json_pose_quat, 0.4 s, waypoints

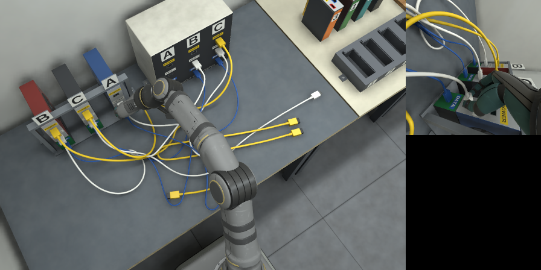R 650 16 101, 61 1 -79, 2 100 2, 6, tips 14 27 104, 14 53 105, 5 38 53. Base. Camera 87 98 1127, 32 -21 -92, -55 -83 0
{"arm": {"position": [0.650, 0.016, 0.101], "rotation": [0.322, 0.012, 0.947, 0.008], "gripper": 0.006, "thumb": [0.014, 0.027, 0.104], "index": [0.014, 0.053, 0.105], "middle": [0.005, 0.038, 0.053]}, "base": [0.000, 0.000, 0.000]}

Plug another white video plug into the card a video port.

{"arm": {"position": [0.651, 0.015, 0.101], "rotation": [0.323, 0.015, 0.946, 0.005], "gripper": 0.000, "thumb": [0.016, 0.059, 0.086], "index": [0.019, 0.020, 0.087]}, "base": [0.000, -0.001, 0.000]}
